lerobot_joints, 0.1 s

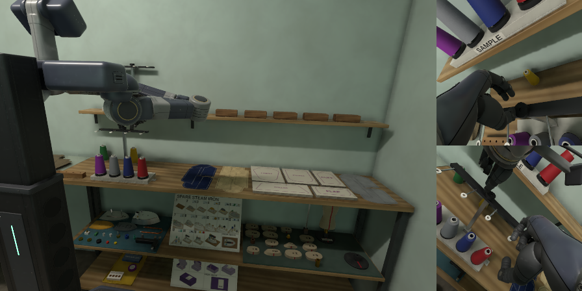R joints 43 90 -68 137 65 -97 74, 365 -94 295, 8 1 -100, 97 23 8, 20, tips 17 23 106, 17 71 107, 6 43 74, -10 40 66, -22 39 60. L joints 16 103 -88 101 65 -102 105, 481 46 283, 3 2 -100, -92 -40 -4, 19, tips 12 -35 122, 23 -69 125, 6 -70 125, -10 -41 61, -22 -40 56. Torso joints 608. Base. Camera -633 -634 522, 96 12 -27, 14 -99 3
{"right_j1.pos": 42.7, "right_j2.pos": 89.7, "right_j3.pos": -67.6, "right_j4.pos": 136.6, "right_j5.pos": 64.8, "right_j6.pos": -97.0, "right_j7.pos": 74.4, "right_grip.pos": 21, "right_thumb_x.pos": 16.7, "right_thumb_y.pos": 22.5, "right_thumb_z.pos": 106.5, "right_index_x.pos": 16.8, "right_index_y.pos": 71.4, "right_index_z.pos": 107.3, "right_middle_x.pos": 6.2, "right_middle_y.pos": 43.4, "right_middle_z.pos": 74.2, "right_ring_x.pos": -9.7, "right_ring_y.pos": 40.2, "right_ring_z.pos": 65.6, "right_little_x.pos": -21.5, "right_little_y.pos": 38.9, "right_little_z.pos": 59.7, "left_j1.pos": 15.7, "left_j2.pos": 102.9, "left_j3.pos": -88.1, "left_j4.pos": 101.2, "left_j5.pos": 65.3, "left_j6.pos": -101.8, "left_j7.pos": 105.3, "left_grip.pos": 20, "left_thumb_x.pos": 12.2, "left_thumb_y.pos": -35.0, "left_thumb_z.pos": 121.8, "left_index_x.pos": 23.3, "left_index_y.pos": -68.8, "left_index_z.pos": 124.7, "left_middle_x.pos": 5.7, "left_middle_y.pos": -69.5, "left_middle_z.pos": 125.2, "left_ring_x.pos": -9.9, "left_ring_y.pos": -41.2, "left_ring_z.pos": 61.4, "left_little_x.pos": -21.5, "left_little_y.pos": -39.7, "left_little_z.pos": 55.6, "t1.pos": 608.2, "forward.pos": 0.0, "left.pos": 0.0, "turn_left.pos": 0.0}

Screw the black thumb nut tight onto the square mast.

{"right_j1.pos": 43.3, "right_j2.pos": 89.4, "right_j3.pos": -67.4, "right_j4.pos": 137.0, "right_j5.pos": 64.9, "right_j6.pos": -96.9, "right_j7.pos": 74.1, "right_grip.pos": 21, "right_thumb_x.pos": 16.8, "right_thumb_y.pos": 21.9, "right_thumb_z.pos": 107.2, "right_index_x.pos": 16.8, "right_index_y.pos": 71.4, "right_index_z.pos": 107.3, "right_middle_x.pos": 6.2, "right_middle_y.pos": 43.5, "right_middle_z.pos": 73.9, "right_ring_x.pos": -9.7, "right_ring_y.pos": 40.2, "right_ring_z.pos": 65.2, "right_little_x.pos": -21.3, "right_little_y.pos": 38.9, "right_little_z.pos": 59.8, "left_j1.pos": 12.6, "left_j2.pos": 102.5, "left_j3.pos": -87.2, "left_j4.pos": 98.7, "left_j5.pos": 67.0, "left_j6.pos": -102.6, "left_j7.pos": 105.6, "left_grip.pos": 29, "left_thumb_x.pos": 20.2, "left_thumb_y.pos": -25.0, "left_thumb_z.pos": 124.8, "left_index_x.pos": 23.2, "left_index_y.pos": -68.9, "left_index_z.pos": 124.7, "left_middle_x.pos": 5.6, "left_middle_y.pos": -69.2, "left_middle_z.pos": 125.2, "left_ring_x.pos": -10.0, "left_ring_y.pos": -41.2, "left_ring_z.pos": 61.5, "left_little_x.pos": -21.2, "left_little_y.pos": -39.7, "left_little_z.pos": 55.6, "t1.pos": 608.3, "forward.pos": 0.1, "left.pos": 0.1, "turn_left.pos": 0.0}
